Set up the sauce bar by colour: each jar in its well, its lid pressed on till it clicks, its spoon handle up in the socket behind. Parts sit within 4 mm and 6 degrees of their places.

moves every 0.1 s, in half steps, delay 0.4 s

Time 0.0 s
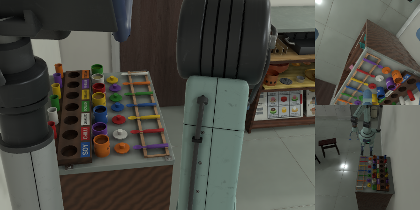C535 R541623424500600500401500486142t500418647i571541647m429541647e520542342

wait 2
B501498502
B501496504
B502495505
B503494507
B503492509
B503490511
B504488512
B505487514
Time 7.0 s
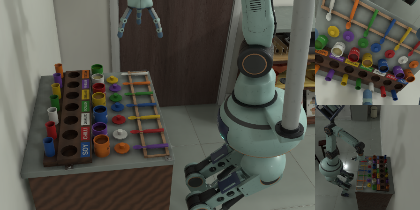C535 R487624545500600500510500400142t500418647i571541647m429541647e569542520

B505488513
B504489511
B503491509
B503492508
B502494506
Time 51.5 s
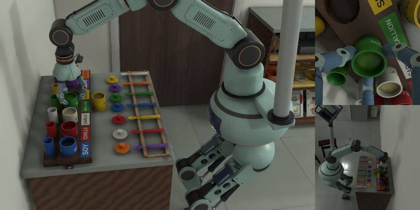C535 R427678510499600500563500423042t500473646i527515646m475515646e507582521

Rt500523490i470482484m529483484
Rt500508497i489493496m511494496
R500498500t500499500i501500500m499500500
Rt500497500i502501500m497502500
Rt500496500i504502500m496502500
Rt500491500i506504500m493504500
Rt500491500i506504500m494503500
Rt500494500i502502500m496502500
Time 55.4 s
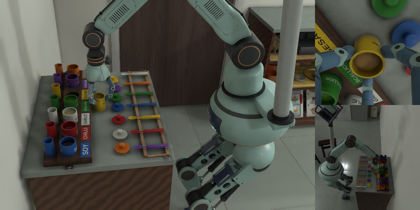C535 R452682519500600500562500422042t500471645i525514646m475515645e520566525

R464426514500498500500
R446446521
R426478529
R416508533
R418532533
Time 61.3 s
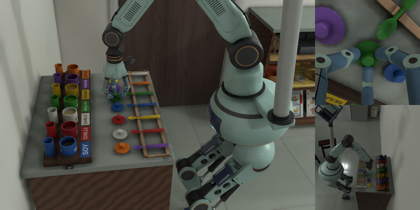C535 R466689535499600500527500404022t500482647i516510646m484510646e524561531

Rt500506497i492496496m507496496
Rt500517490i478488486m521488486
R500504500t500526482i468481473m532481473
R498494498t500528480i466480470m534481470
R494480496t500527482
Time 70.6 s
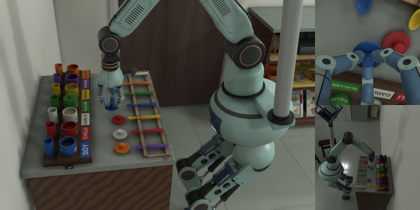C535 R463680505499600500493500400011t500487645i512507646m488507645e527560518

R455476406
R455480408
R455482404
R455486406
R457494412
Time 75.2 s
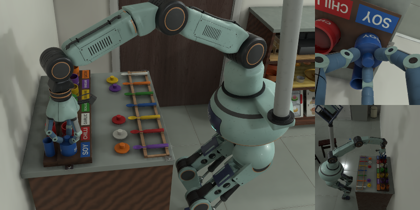C535 R437674451500600500494499400030t500475646i520512646m481511646e510590493

R532466508500502500500i498499500m500499500
R556478513t500501500i497498500
R578496517500504500500m501500500
R588514521i499499500
R586528521500504498500
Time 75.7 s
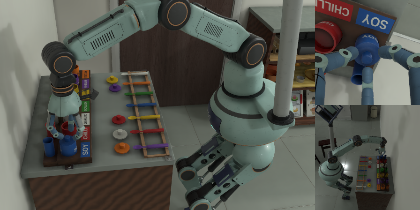C535 R441668452499600499494499400033t500476647i522513646m479512647e514584495

R586538521
R582544519502504498500
R574546517
R566546515500502498500
R544534510
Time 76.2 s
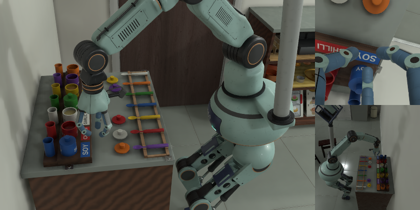C535 R464673457499600499491499400030t500477647i520511647m480512647e526567500

R520520506500502500500
R504508502
hold
R500500500
hold
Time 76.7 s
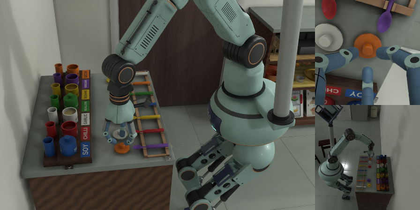C535 R478683460500600500488499401030t500477647i520511647m480512647e530563501

R500502500
R500510500
R500520500
R500524500
R500522500t500505500i496498500m504497500
R500516500
R500508500t500505500i496498500m504497500
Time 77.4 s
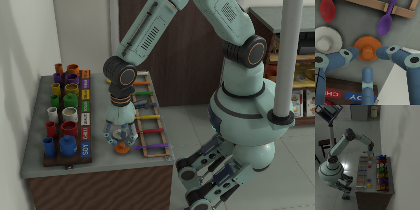C535 R478685460500600500488500401030t500477647i520511647m480512647e529564500

R500504500t500505500i496498500m505497500
R500504500t500505500i496498500
Rt500505500i496498500m504498500
Rt500501500i496497500m505498500
Rt500501500i499499500m501499500
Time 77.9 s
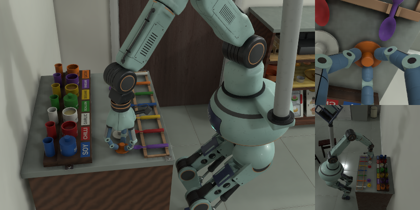C535 R478689460500600500488500401021t500482647i516510647m484509647e528566499

Rt500512494i486492492m515492492
R500504500t500523486i473485480m527485480
R500496502t500530479i465480469m535480469
R496482508t500529480
R484464528t500528482i467480471
R471452550500498500500t500527482m533481471
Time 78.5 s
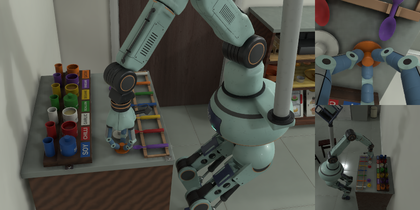C535 R478689460500600500488500401011t500487646i512507646m488507646e528566499

R461454570
R455460582
R451466589500498500500
R451472593
R449476595
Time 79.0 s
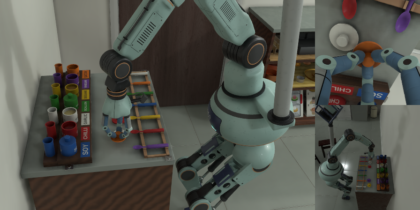C535 R471678473500600499489499401011t500487645i512507646m489507646e530562506

R449480593502498500500
R449484593
R447484595
R447486593
R447488593500498500500
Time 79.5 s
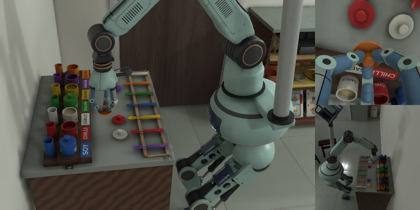C535 R459672496500600499491499400011t500487645i512507646m489507646e528560517

R447490595
R449490597
R449492595502498502500
R447494595
R447496595
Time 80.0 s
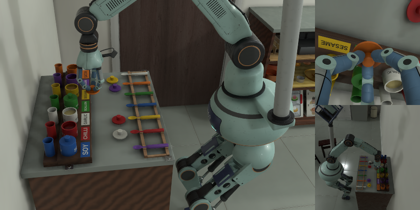C535 R443668524500600499492499400011t500487645i512507646m489507646e521565526

R447496595500498500500
R449498595
R449502593
R451508589502498502500
R455514578
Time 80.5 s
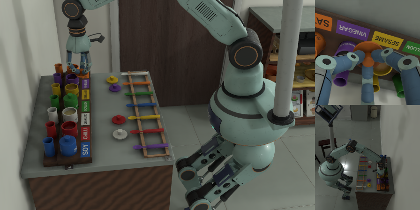C535 R428666551500600499494499400011t500487645i512507646m489507646e511575537

R472514548
R488510520
R496504506
hold
hold
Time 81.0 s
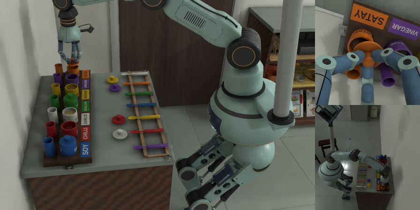C535 R418669569500600500495500400011t500487645i512507646m489507646e502592548

hold
R500508498
R500518500
R498520500
R500520500
R500520500
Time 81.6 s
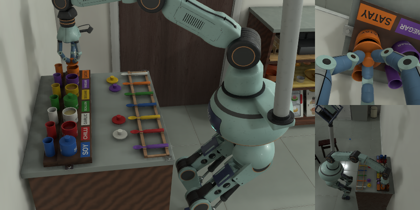C535 R418670570500600500495500400011t500487645i512507646m489507646e501593549

R500520500
R500524500
R500530500
R500532500
hold
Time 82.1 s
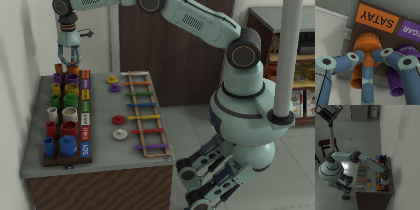C535 R418674570499600500495500400011t500487645i512507646m489507646e501595549

R500520500
R500508500
R500494500
R500482500
R500480500
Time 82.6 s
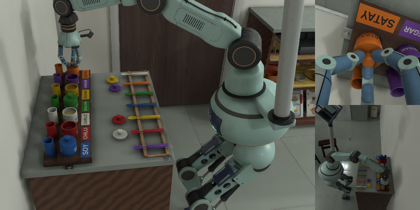C535 R418674570499600500495500400011t500488645i512507645m489507645e501595549

hold
hold
hold
R500506500
R500512500
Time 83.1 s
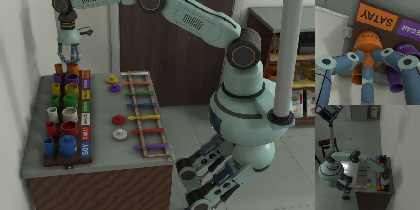C535 R418672570500600500495500400011t500488645i512507645m489507646e501594549

R500514500
R500510500t500521487i473484480m526485480
Rt500508497i490494495m510494495
R500498500t500499500i501500500m499500500
Rt500497500i503502500m498502500
Rt500495499i504502499m496502499
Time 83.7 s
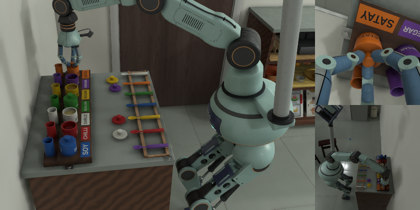C535 R418674570499600500495500400011t500487645i512507646m489507646e501595549

Rt500492500i506504500m493504500
Rm493504500
Ri503502501m495503501
R500498500m498501501
R502488500
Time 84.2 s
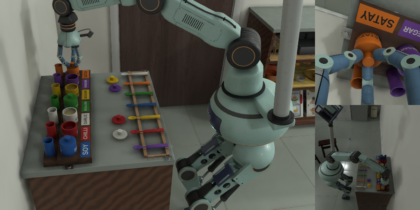C535 R418674570500600500495500400024t500480646i518510646m483510646e501595549

R506476500500496500500
R518468498500490500500
R534468498500484500500
R550480499500476500500
R562494499500470498500
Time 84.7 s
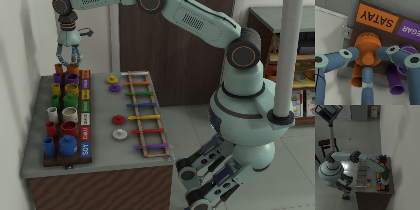C535 R418671570499600500496500400030t500477646i520512646m480512647e501593549

R566508497500468498500
R566516497500466500500
R568524497500466500500
R568528499500468500500
R568534499500468498500
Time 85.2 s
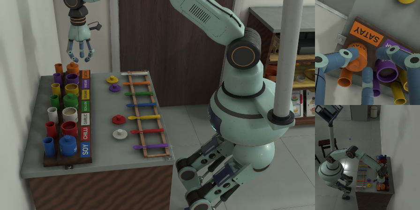C535 R432668570500600500519500402030t500477646i520512646m480512647e511577547

R566536497500468498500
R564540497500468500500
R556540499500472500500
R538530500500482498500
R518520500500492498500
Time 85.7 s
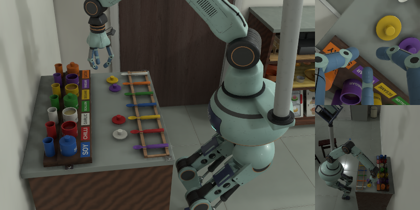C535 R452677569499600500551500414030t500477646i520512646m480512647e520566545

hold
R502502500500498500500
R500500500
hold
R498502500
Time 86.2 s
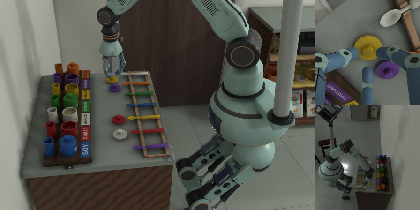C535 R459683569500600500561500421030t500477646i520512646m480512647e522565545

R500510500500502500500
R500520500
R500524500
R500522498t500504500i496497500m505497500
R500516498
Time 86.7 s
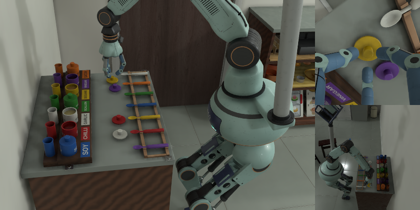C535 R459685569500600500561500421030t500477646i520512646m480512647e521565545

R500508500t500504500m505497500
R500504500t500504500i496498500m505497500
Rt500504500i496498500m505497500
R500506500t500504500i496498500
Rt500502500i500501500m505498500
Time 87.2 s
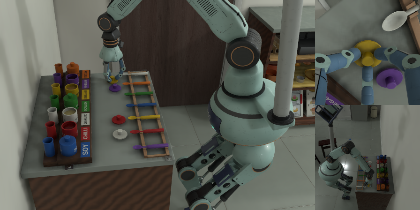C535 R459689569499600500561500421022t500481646i516509647m484509647e519567546

Rt500499500i501500500m502499500
Rt500511495i486492492m514492492
R500504500t500522488i472484481m525485481
R498496500t500529481i464480470m533481470
R494484494
R478464474
